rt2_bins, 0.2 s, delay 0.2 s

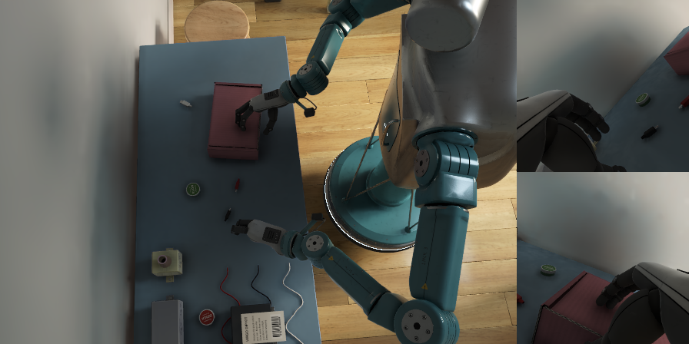R 511 28 73, 26 43 -87, 95 2 30, 57, tips 15 10 125, 21 77 125, 4 86 125. L 489 338 87, 40 -11 -91, -90 16 -41, 47, tips 15 -17 124, 21 -79 126, 4 -79 126. Base. Camera 434 581 1221, 4 -34 -94, -99 -10 -1

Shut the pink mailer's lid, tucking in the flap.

0 128 129 141 128 128 128 95 128 121 128 128 135 128 128 132 128 108 158 130 133 108 145 124 128 128 128 128 128 128 128 128 128 128 128 128
